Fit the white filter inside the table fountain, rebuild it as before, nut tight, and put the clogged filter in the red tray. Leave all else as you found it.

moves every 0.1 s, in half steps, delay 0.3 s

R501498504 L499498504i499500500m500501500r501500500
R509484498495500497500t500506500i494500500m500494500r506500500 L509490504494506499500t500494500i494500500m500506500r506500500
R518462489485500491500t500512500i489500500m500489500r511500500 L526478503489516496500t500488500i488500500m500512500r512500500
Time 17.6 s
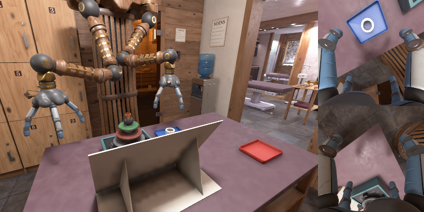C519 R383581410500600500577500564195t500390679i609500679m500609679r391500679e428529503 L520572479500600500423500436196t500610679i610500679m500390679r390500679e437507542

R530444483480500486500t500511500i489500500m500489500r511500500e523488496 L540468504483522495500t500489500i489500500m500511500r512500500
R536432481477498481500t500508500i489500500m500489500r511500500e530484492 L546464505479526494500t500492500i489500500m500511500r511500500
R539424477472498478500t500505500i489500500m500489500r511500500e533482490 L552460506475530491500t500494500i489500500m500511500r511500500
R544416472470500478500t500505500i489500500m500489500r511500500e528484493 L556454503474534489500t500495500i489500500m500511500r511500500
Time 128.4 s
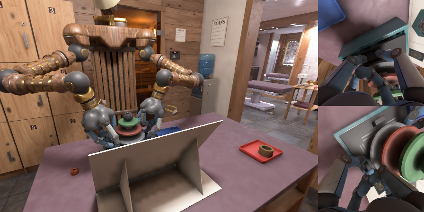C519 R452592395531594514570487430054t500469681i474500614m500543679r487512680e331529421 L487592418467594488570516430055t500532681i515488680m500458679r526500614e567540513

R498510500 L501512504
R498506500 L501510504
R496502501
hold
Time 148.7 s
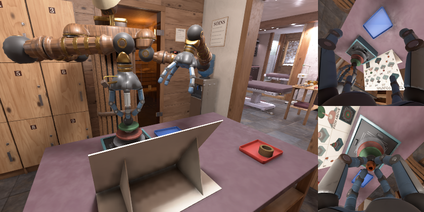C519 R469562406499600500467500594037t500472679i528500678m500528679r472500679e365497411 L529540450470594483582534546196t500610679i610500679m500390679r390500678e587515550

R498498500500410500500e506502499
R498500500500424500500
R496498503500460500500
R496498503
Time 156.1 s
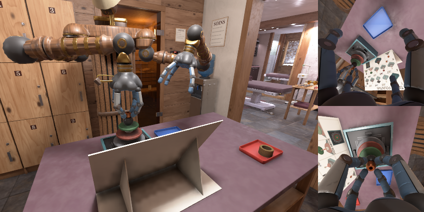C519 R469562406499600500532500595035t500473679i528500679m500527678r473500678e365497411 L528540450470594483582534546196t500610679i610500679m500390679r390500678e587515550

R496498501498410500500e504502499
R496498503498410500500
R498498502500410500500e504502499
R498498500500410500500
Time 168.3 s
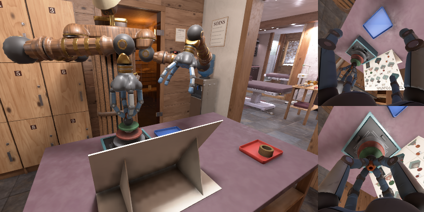C519 R469563406500600500538500408023t500478678i522501678m499521678r479499678e365497411 L529540450470594483582534546196t500610679i610500679m500390679r390500678e587515550

R496496503500592498500e502500500
R496496503500590498500e504500499
R496496503500578500500
R496496503500544500500
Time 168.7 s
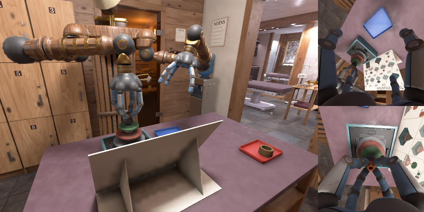C519 R469563406500600500469500405023t500478678i522500678m499521678r479500678e365497411 L529540450470594483582534546196t500610679i610500679m500390679r390500678e587515550

hold
Rt500514492i479497488m502478487r521503488
Rt500512493i482497490m502481489r517503490
hold
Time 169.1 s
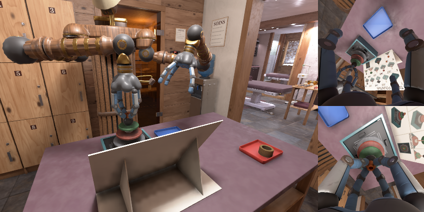C519 R469563406500600500430500428023t500478678i522500678m499521678r479500678e365497411 L529540450470594483582534546196t500610679i610500679m500390679r390500678e587515550

Rt500511494i484497491m501483491r516502491
R498496502t500505497i492499496m501492496r507500496
Rt500500499i500501500m500501500r500499500
Rt500499500i501500500r499499500
R498498500500498500500t500499500i501500500m500501500r499500500
R498498500500470500500t500498500i502500499m500501499r498500499e504500499
R496498503500432500500t500497500m500502499r498500499
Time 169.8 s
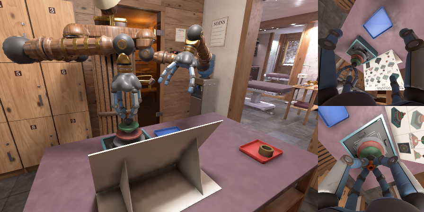C519 R469563406500600500430500428025t500477678i523500678m499522679r478501678e365497411 L528540450470594483582534546196t500610679i610500679m500390679r390500678e587515550

R496498503500412500500t500498500i502500500e502502498
R496500501500408500500i502500501m500504501r497499501
R496498501500410500500t500499501i502500501e504502499
R498498500500410500500i502500501r497499501
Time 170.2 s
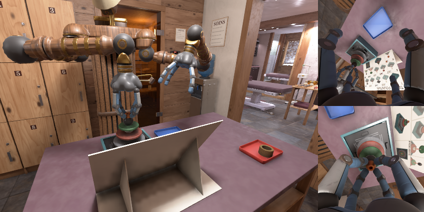C519 R469562406500600500451500413030t500474678i525500678m499524678r476501677e365497411 L529540450470594483582534546196t500610679i610500679m500390679r390500678e587515550

R498498500500408500500e506500499
R496500503500408500500m501501500
R496498503500410500500i501500500e506500499
R496498503500410500500t500499500
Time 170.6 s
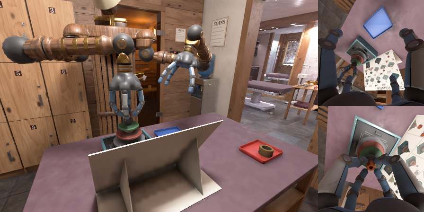C519 R469562406500600500519500402035t500473679i527500678m499527679r473500678e365497411 L529540450470594483582534546196t500610679i610500679m500390679r390500678e587515550

R498498500500410500500e508502499
R498500500500410500500
R498498502500410500500e508500499
R496498503500410500500
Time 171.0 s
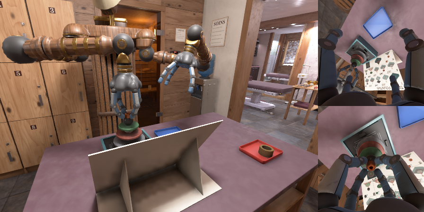C519 R469562406500600500579500438036t500472679i528500679m500528679r472500679e364497411 L529540450470594483582534546196t500610679i610500679m500390679r390500678e587515550

R496498503498408500500e506496501
R496500503498408500500
R498498500500410500500
R498498500500410500500e506502499
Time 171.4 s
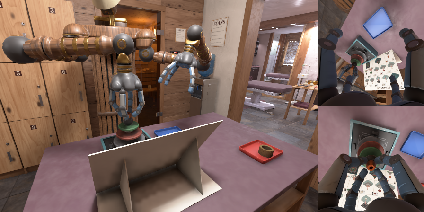C519 R469562406500600501600500504037t500471679i528500679m500528679r472500679e365497411 L529540450470594483582534546196t500610679i610500679m500390679r390500678e587515550

R496498503500410500500
R496498503500410500500e504500499
R496500503500410500500
R496498501498410500500e504502499
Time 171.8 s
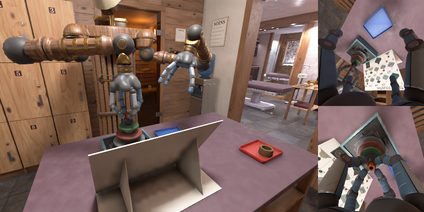C519 R469563406500600500573500568037t500471679i528500679m500528679r472500679e365497411 L529540450470594483582534546196t500610679i610500679m500390679r390500678e587515550

R496498501498408500500
R498498500500408500500e504500499
R498498502500410500500
R496498503500410500500e504502499
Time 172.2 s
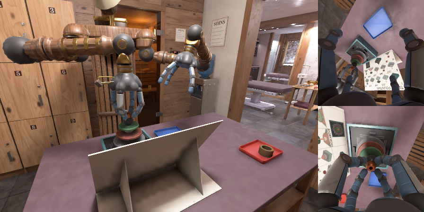C519 R469563406500600500511500599037t500471679i528500679m500528679r472500679e365497411 L529540450470594483582534546196t500610679i610500679m500390679r390500678e587515550

R496498503500410500500
R496498501500410500500e502502500
R498498502500410500500
R498498500500412500500e502500500
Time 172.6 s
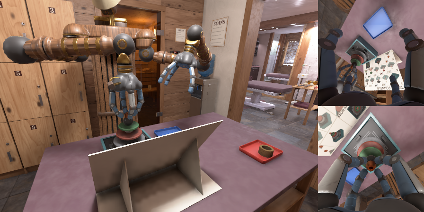C519 R469563406500600500444500583037t500471679i528500679m500528679r472500679e365497411 L529540450470594483582534546196t500610679i610500679m500390679r390500678e587515550

R496500501500440498500
R496498501500478498500
hold
hold
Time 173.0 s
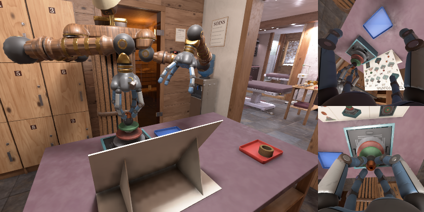C519 R469563406500600500404500527037t500471679i528500679m500528679r472500679e365497411 L529540450470594483582534546196t500610679i610500679m500390679r390500678e587515550

Rt500502500i499500500m500498500r501500500
Rt500505500i495500500m500495500r504500500
Rm500495500
R496498503500502500500t500505500i495500500m500494500r505500500
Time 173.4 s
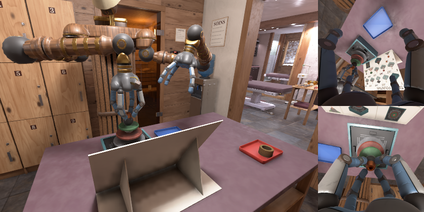C519 R469562406500600500402500517037t500471679i528500679m500528679r472500679e364497411 L528540450470594483582534546196t500610679i610500679m500390679r390500678e587515550

Rt500505500i495500500r505500500
R498500502500508500500t500501500i499500500m500498499r501500500
R498500502500540500500t500508495i489500494m499488493r511500494
R496500501500574500500t500515491i479500487m499477486r521500487e506500499
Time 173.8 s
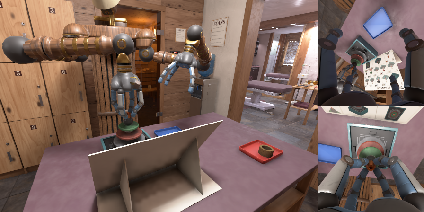C519 R469562406500600500402500518027t500476679i523500679m500523680r476500679e364497411 L529540450470594483582534546196t500610679i610500679m500390679r390500678e587515550

R496498501500590500500t500519488i473500482m499471482r526500483
R496496501500594500500i474501484e504500499
R496496501500594500500t500517490r525499485
R496496501500594500500e504500499
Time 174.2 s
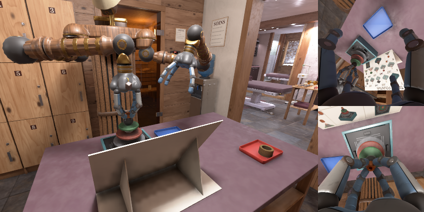C519 R469563406500600500416500554022t500479678i521499678m501521678r479500677e365497411 L529540450470594483582534546196t500610679i610500679m500390679r390500678e587515550

R496496501500594500500
R496496501498594500500e504500499
R498496500498594500500
R498496500500594498500e504498499
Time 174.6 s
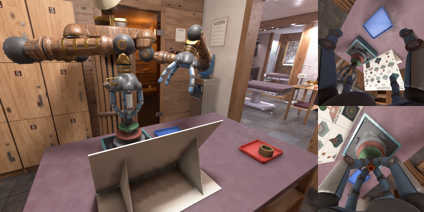C519 R469563406500600500474500597022t500479678i520499677m501521678r479501677e365497411 L529540450470594483582534546196t500610679i610500679m500390679r390500678e587515550

R496496501500594498500i474503484m498473483r524498485
R496496501500594500500e506500499
R496496501500592500500
R496496501500592500500e506500499
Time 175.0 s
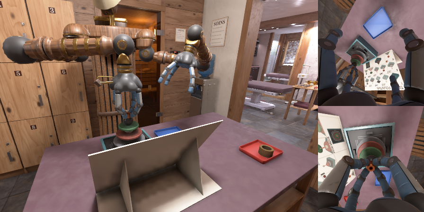C519 R469563406500600500545500589022t500479677i521499677m502521678r479501677e365497411 L529540450470594483582534546196t500610679i610500679m500390679r390500678e587515550

R496496501500594500500
R496496501500594500500m497473483r524497485e506500499
R496496501500594500500
R496496501500594500500e504500499
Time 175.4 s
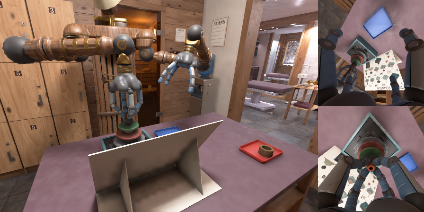C519 R469563406500600500593500537022t500479677i521499677m501521678r479501677e365497411 L529540450470594483582534546196t500610679i610500679m500390679r390500678e587515550

R496496501500594500500
R496496501500594500500e504500499
R496496501500594500500
R496496501498594500500e504500499
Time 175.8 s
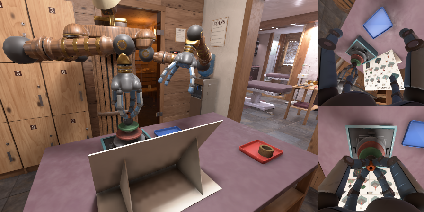C519 R469563406500600501594500465022t500479678i521500677m501521678r479500677e365497411 L529540450470594483582534546196t500610679i610500679m500390679r390500678e587515550

R496496501498594500500
R496496501500594500500i474504484r524497485e504500499
R496496501500594498500
R496496501500594498500e502502500
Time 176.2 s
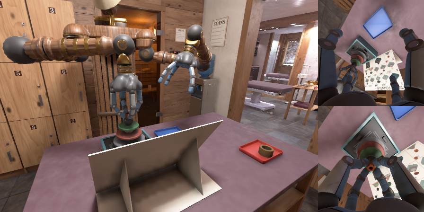C519 R469563406500600500546500411022t500479678i521499677m501521678r479500677e365497411 L529540450470594483582534546196t500610679i610500679m500390679r390500678e587515550

R496496501500594500500
R496496501500594500500e506498499
R496496501500594500500
R496496501500594500500i475505484m496473484r524496486e504500499
